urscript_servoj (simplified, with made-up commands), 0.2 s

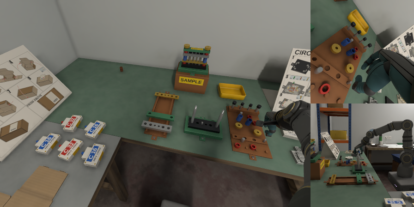R joints 20 -4 -4 116 6 30 -21, 453 -159 878, -2 -13 -99, 99 -16 0, 10, tips 14 23 91, 14 55 92, 5 36 62. Torso joints 368. Base. Camera 20 177 1345, 71 17 -69, 23 -97 0
servoj([0.3405, -0.0636, -0.0767, 2.0250, 0.0961, 0.5218, -0.3728])
rq_move(225)
set_thumb([0.014, 0.023, 0.091])
set_index([0.014, 0.055, 0.092])
set_middle([0.005, 0.036, 0.062])
set_torso([0.368])
set_base([0.000, 0.000, 0.0000])

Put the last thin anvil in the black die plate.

servoj([0.3625, 0.0019, -0.1166, 2.0504, 0.1741, 0.4380, -0.4813])
set_base([0.000, 0.000, 0.0003])
